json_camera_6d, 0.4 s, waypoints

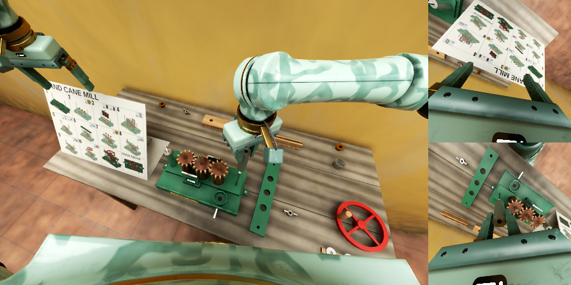R 78 30 421, 1 57 82, -90 36 -24, 25. L -398 -156 451, 0 44 90, -100 -5 3, 110. Base. Camera 623, 0 -57 -82
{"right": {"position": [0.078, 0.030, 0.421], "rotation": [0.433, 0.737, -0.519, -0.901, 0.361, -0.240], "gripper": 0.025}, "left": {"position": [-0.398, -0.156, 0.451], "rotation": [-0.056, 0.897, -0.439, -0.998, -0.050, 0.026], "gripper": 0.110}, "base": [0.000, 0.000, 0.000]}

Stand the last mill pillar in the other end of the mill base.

{"right": {"position": [0.078, 0.035, 0.429], "rotation": [0.433, 0.737, -0.519, -0.901, 0.361, -0.240], "gripper": 0.020}, "left": {"position": [-0.397, -0.155, 0.451], "rotation": [-0.054, 0.895, -0.444, -0.998, -0.045, 0.031], "gripper": 0.110}, "base": [0.000, 0.000, 0.000]}
